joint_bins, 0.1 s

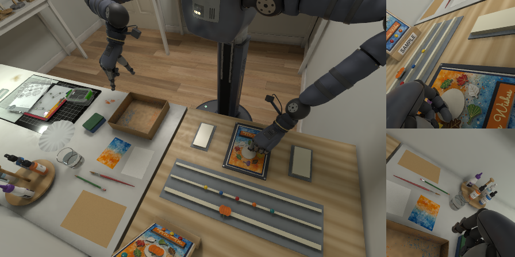R joints 78 53 -80 129 49 -86 75, 481 -167 242, 0 0 -100, 100 0 0, 65, tips 15 -8 124, 15 99 126, 6 44 74, -10 40 66, -21 39 59. L joints -23 94 -35 116 -23 -11 97, 333 391 15, 2 -1 -100, -92 38 -2, 7, tips 18 -30 106, 18 -60 108, 6 -44 65, -10 -41 58, -22 -41 52. Torso joints 718. Base. Camera 726 445 705, -39 -41 -83, -60 79 -11

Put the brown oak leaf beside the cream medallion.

128 128 128 128 128 128 128 172 128 128 128 128 128 128 128 128 128 128 128 128 128 128 128 127 126 129 127 130 128 124 0 128 128 128 128 128 128 128 128 128 128 128 128 128 128 128 128 128 128 128
